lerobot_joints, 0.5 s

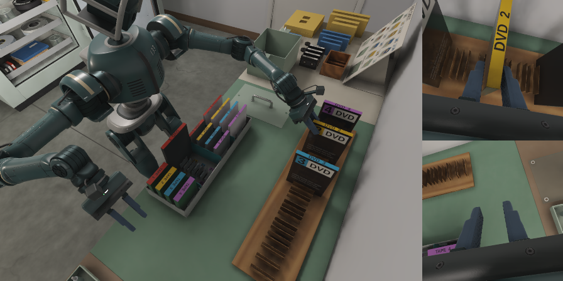R joints 89 88 -68 116 -102 69 29, 483 -419 294, 71 0 -71, 0 -100 0, 30. L joints 80 27 -73 63 -132 60 41, 737 207 174, 71 2 -70, 2 -100 0, 24. Torso joints 410. Base. Camera 795 -466 892, -39 47 -79, 82 57 -7
{"right_j1.pos": 88.9, "right_j2.pos": 88.3, "right_j3.pos": -68.1, "right_j4.pos": 115.6, "right_j5.pos": -102.1, "right_j6.pos": 68.7, "right_j7.pos": 29.2, "right_grip.pos": 27, "left_j1.pos": 79.7, "left_j2.pos": 27.3, "left_j3.pos": -73.0, "left_j4.pos": 63.4, "left_j5.pos": -132.1, "left_j6.pos": 60.4, "left_j7.pos": 41.2, "left_grip.pos": 22, "t1.pos": 409.7, "forward.pos": 0.0, "left.pos": 0.0, "turn_left.pos": 0.0}

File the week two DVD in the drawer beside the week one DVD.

{"right_j1.pos": 88.9, "right_j2.pos": 88.3, "right_j3.pos": -68.1, "right_j4.pos": 115.6, "right_j5.pos": -102.1, "right_j6.pos": 68.7, "right_j7.pos": 29.2, "right_grip.pos": 27, "left_j1.pos": 79.8, "left_j2.pos": 27.2, "left_j3.pos": -72.9, "left_j4.pos": 63.3, "left_j5.pos": -132.0, "left_j6.pos": 60.5, "left_j7.pos": 41.1, "left_grip.pos": 0, "t1.pos": 409.7, "forward.pos": 0.0, "left.pos": 0.0, "turn_left.pos": 0.0}
